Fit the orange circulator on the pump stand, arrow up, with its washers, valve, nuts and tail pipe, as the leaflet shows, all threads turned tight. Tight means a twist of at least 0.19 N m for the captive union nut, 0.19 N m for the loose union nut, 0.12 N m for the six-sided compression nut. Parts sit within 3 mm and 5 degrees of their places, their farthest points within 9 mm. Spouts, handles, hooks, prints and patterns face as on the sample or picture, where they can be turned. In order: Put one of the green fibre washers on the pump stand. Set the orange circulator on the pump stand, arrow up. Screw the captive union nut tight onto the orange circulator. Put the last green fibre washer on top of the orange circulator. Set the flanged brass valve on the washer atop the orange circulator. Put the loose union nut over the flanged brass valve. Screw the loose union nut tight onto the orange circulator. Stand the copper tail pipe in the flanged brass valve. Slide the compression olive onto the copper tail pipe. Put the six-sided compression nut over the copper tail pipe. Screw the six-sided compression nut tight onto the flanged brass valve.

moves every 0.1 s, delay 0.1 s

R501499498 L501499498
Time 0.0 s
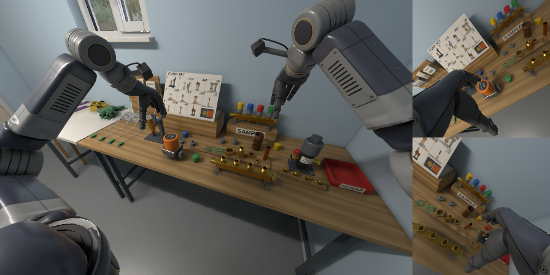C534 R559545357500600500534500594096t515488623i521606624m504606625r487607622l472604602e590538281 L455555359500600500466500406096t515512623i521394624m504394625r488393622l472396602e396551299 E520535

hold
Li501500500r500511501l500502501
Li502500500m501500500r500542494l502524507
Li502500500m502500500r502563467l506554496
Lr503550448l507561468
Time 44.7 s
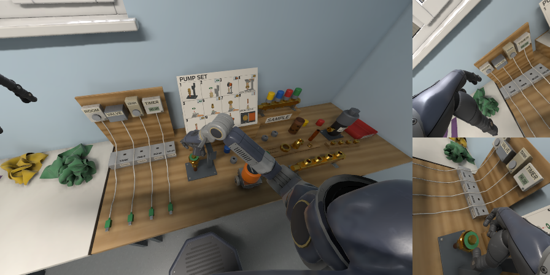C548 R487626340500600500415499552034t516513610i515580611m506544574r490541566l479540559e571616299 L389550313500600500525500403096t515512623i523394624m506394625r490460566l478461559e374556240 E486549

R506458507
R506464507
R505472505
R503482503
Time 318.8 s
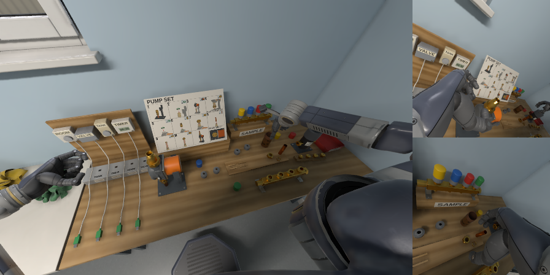C548 R590626370499600499549501587064t515507624i523587626m506586625r490540566l479539560e618550284 L408596304590530532533500406030t516484607i516422607m506456574r490460566l478461559e414625216 E486549

R549508513e503507494
R549509513e502510497
R547512513500500500500e501515500
R544518513e499518504
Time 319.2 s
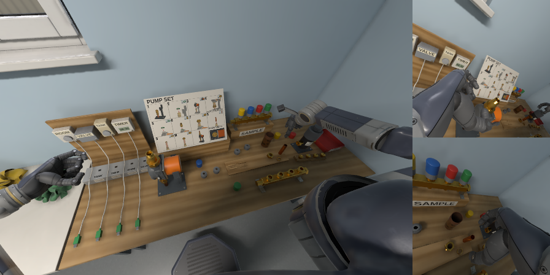C548 R614632377500600499548501588064t515507624i523587626m506586625r490540566l479539560e620555281 L408596304590530532533500406030t516484607i516422607m506456574r490460566l478461559e414625216 E486549

R536529512e496523510
R526539509e494528513
R514545506e492531513
R505547504e490531513
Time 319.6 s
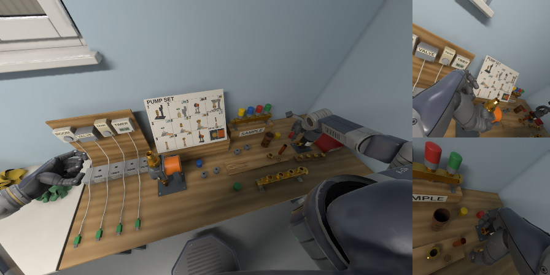C548 R626645381500600499548501588064t515507624i523587626m506586625r490540566l479539560e618564284 L408596304590530532533500406030t516484607i516422607m506456574r490460566l478461559e414625216 E486549

R500539502501499499500e491525510
R498528501e492518509
R498514500
hold
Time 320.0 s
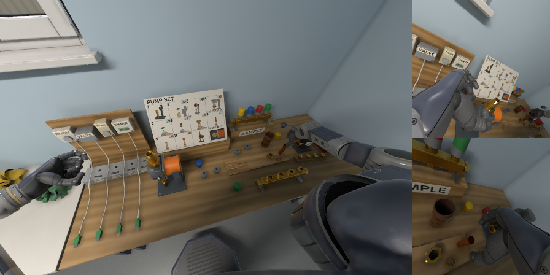C548 R627661383500600500547500588064t515507624i523587626m506586625r490540566l479539560e614575288 L408596304590530532533500406030t516484607i516422607m506456574r490460566l478461559e414625215 E486549

hold
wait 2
R499499499
R498499499
hold
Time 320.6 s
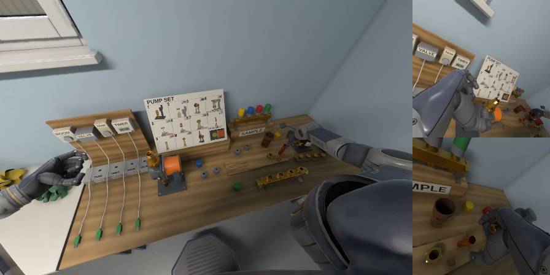C548 R627662383500600500547500588064t515507624i523587626m506586625r490540566l479539560e614576289 L408596304590530532533500406030t516484607i516422607m506456574r490460566l478461559e414625216 E486549

hold
R499498499
hold
R499501499t500505500i500497500m500496500
R500511499t500511500i500489500m500489500
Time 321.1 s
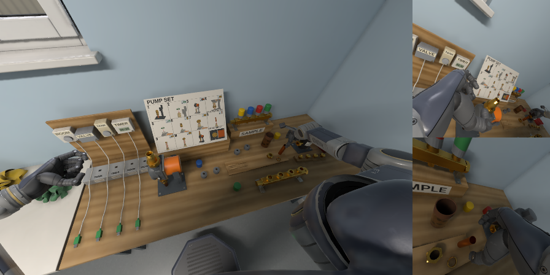C548 R626661383500600500548500588064t515507624i523587626m506586625r490540566l479539560e614575289 L408596304590530532533500406030t516484607i516422607m506456574r490460566l478461559e414625216 E486549

R500522499t500507500i500497500m500497500l500500499
R500529499t500502500i500499500m500498500l500500499
R500532499t501500500i500499500m500498500l501500500
R500529498t501511498i500491499m500492498r500500499l500500499
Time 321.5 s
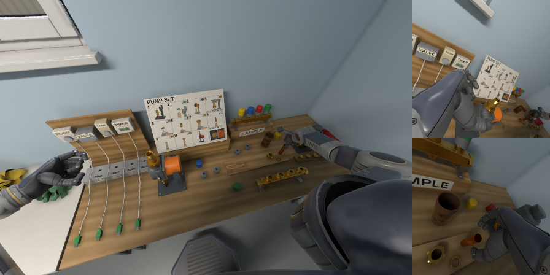C548 R626672383500600500547500588051t515515624i524581626m506580626r490540566l479539559e610584291 L408596304590530532533500406030t516484607i516422607m506456574r490460566l478461559e414625216 E486549

R500523498t500502500i500497500m500497500r499500500l500500501
R500516499500500500500t500505500i500497500m500497500l499500500e491510507
R500511498t499497501m500501501r500500501l500500501e494506506
R500505499i500499500
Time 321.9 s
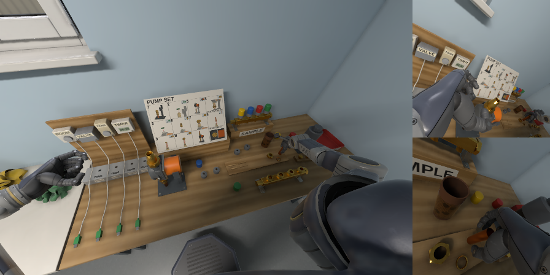C548 R626681383500600500547500588041t516520624i524576625m506575625r490540566l479539559e606589293 L408596304590530532533500406030t516484607i516422607m506456574r490460566l478461559e414625215 E486549

hold
hold
Rt500504500i500496500m500495500
R500499499501500500500t500505500i500495500
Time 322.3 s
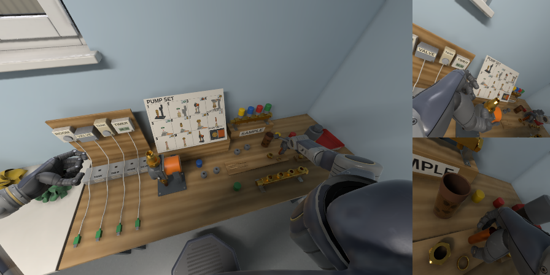C548 R627682383500600500547500588042t515518624i524575625m506575625r490540566l479539560e606589294 L408596304590530532533500406030t516484607i516422607m506456574r490460566l478461559e414625215 E486549

Rt500505500i500495500m500495500
Rt500504500i500495500m500495500
R499499498t500504500i500495500m500495500
Rt500504500i500495500m500495500
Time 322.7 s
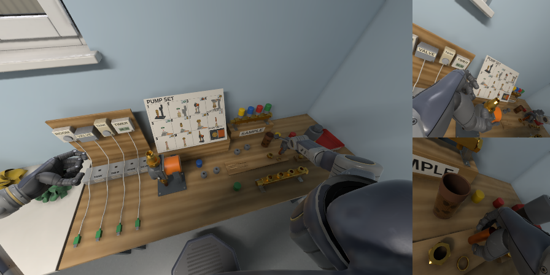C548 R627682383500600501548500588029t515524624i524568626m506568626r490540566l479539560e606589293 L408596304590530532533500406030t516484607i516422607m506456574r490460566l478461559e414625215 E486549

R500499499t500505500i500495500m500495500
Rt500505500i500495500m500495500
Rt500505500i500494500m500494500
Rt500505500i500494500m500494500
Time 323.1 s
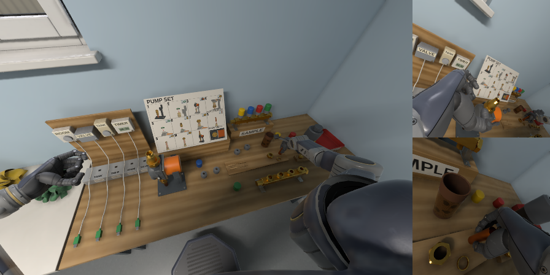C548 R627682383500600501548500588017t515530625i524561626m506562626r490540566l479539560e606589293 L408596304590530532533500406030t516484607i516422607m506456574r490460566l478461559e414625216 E486549

Rt500500499i500494500m500500499
Rt501511497i499495498m500495497r500500499l500500499
Rt502522492i498491496m499490495r500500497l501500497
Rt502523492
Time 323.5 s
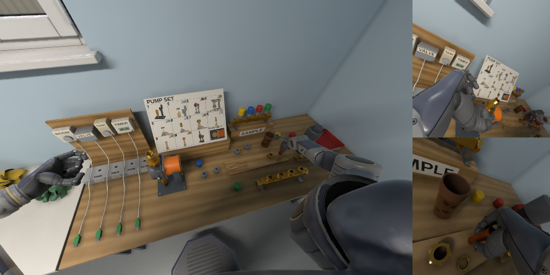C548 R627682383500600501548500588015t515530624i524559626m506561625r490540566l479539559e606589293 L408596304590530532533500406030t516484607i516422607m506456574r490460566l478461559e414625215 E486549

Rt502521493r500500497l501501497
R500499498t502519494i498490496r500500497l501500497
Rr500500497l500500498
Rr500500497l500500498
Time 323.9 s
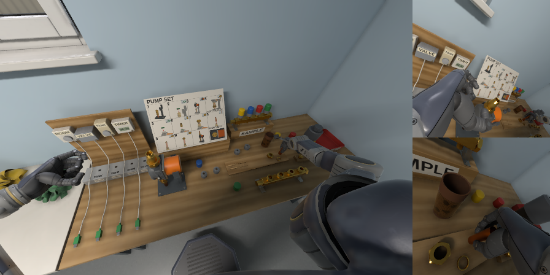C548 R627683383500600501547500588013t515532624i524559625m506560625r490540561l479539555e606589293 L408596304590530532533500406030t516484607i516422607m506456574r490460566l478461559e414625215 E486549

hold
Rr500501497l500501498
R499494499
R499486498
R496475497t501519493r499501498l500501498
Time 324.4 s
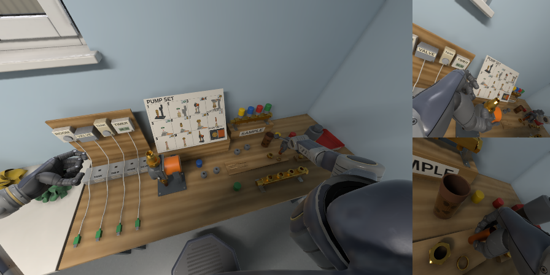C548 R627681383500600501547500588013t515532624i524559625m506560625r491541558l479540553e606589293 L408596304590530532533500406030t516484607i516422607m506456574r490460566l478461559e414625215 E486549

R489463496500498500500
R478458493500495500500e518470489
R467461489500493500500t502522492i498489496m500489495r500502499e516470488
R459466487500492501500t502525491i498488495m500488495e513476487
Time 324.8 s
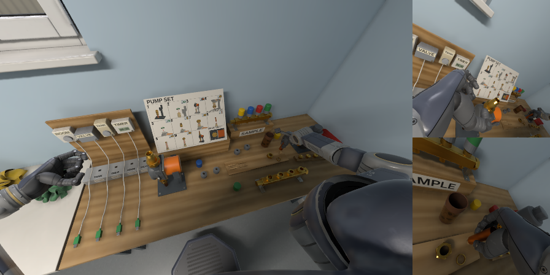C548 R620666381500600501543499590013t515532624i524559625m506560625r490541556l478541551e613579288 L408596304590530532533500406030t516484607i516422607m506456574r490460566l478461559e414625216 E486549

R456468487499492501500t503527490i498486495m500487494e509479491
R456468488499491500500t503527489e506481494
R456469488500491500500e505482494
R455469487500491501500e503481498
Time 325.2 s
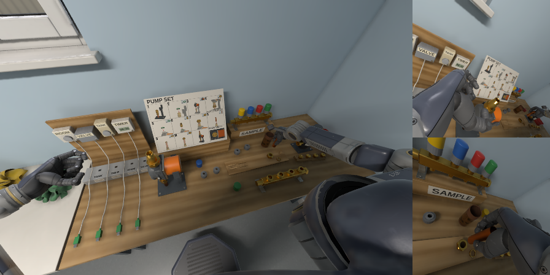C548 R601652376500600500531499595012t515532624i525559625m506560625r490543556l478541551e618569283 L408596304590530532533500406030t516484607i516422607m506456574r490460566l478461559e414625216 E486549

R456469487499491501500
R456469487499491500500
R456469487500491500500e499483505
R456469487500491500500e497480507
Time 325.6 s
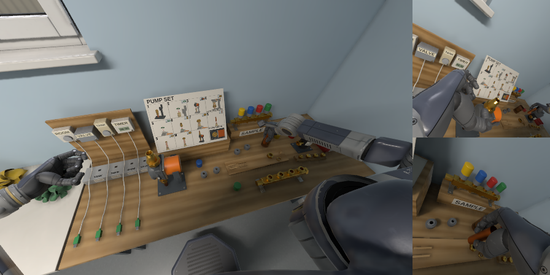C548 R579637370500600500516500599012t515533624i525558625m506561625r490543556l478541551e619559283 L408596304590530532533500406030t516484607i516422607m506456574r490460566l478461559e414625216 E486549

R457469488500491500500e495480510
R457470487500491501500e494483510
R456469487499491501500e493483512
R456469487499492500500e491484515
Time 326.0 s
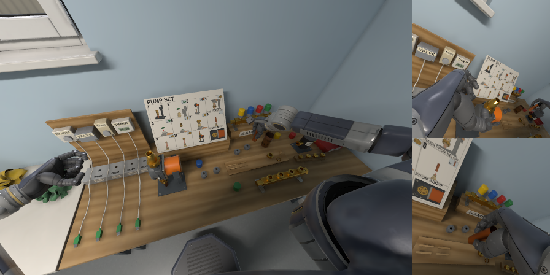C548 R562625365500600501505499600012t515533624i525558625m506561625r490543556l478541551e618553285 L408596304590530532533500406030t516484607i516422607m506456574r490460566l478461559e414625216 E486549

R457469488500492500500e489482516
R457470487500491500500e488483516
R456470487500491500500e488492518
R455472487500491501500e486501521
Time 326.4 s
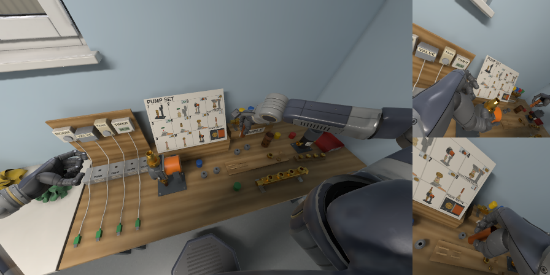C548 R543611360500600500491500600012t515533624i525558625m506561625r490543556l478541551e613545292 L408596304590530532533500406030t516484607i516422607m506456574r490460566l478461559e414625216 E486549

R453476486500491501500e482507526
R452481485500492500500e477511531
R451486485500492500500t503526490i496486494m499486493e471503532
R449490485500492500500e467495531
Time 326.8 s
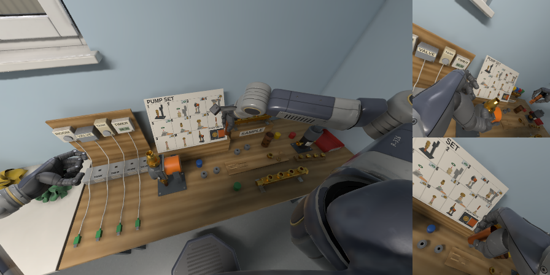C548 R522602354500600500479500598012t515533624i525558625m506561625r490543556l478541551e605547303 L408596304590530532533500406030t516484607i516422607m506456574r490460566l478461559e414625216 E486549

R448494484500493500500e463495531
R448497483500493500500t503523491i497488495m500487494e460496529
R449499483500493501500t502518494i498490496m501490496e456498526
R449500484500493501500e455500523
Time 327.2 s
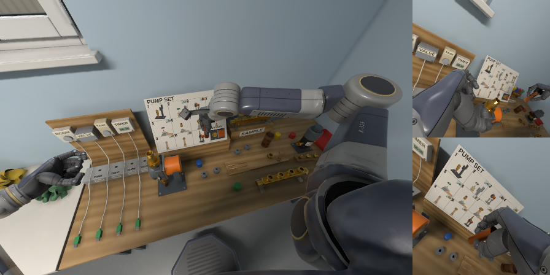C548 R496600346500600500466500594012t516532624i524558625m505560625r490543556l478541551e585545319 L408596304590530532533500406030t516484607i516422607m506456574r490460566l478461559e415625215 E486549

R449499484500493501500t501518494e453498519
R450499484500493500500
R450499484500493500500
R449499484500493501500e451502509
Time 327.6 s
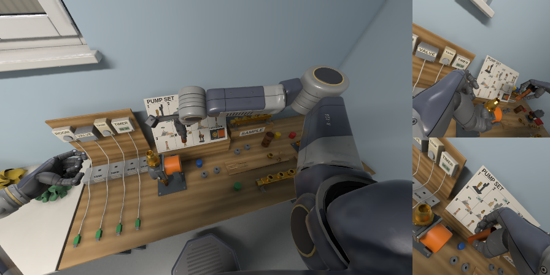C548 R476599340500600500458500591012t516532624i525558625m506560625r490543556l478541551e569544325 L408596304590530532533500406030t516484607i516422607m506456574r490460566l478461559e415625215 E486549

R450499484500494501500e451500505
R456499485501494500500t502520493i497490496e457502502
R466500488501495500500t502523491i497489495m499488494e467503500
R480499493500497501500t502521493i497489496m500489495
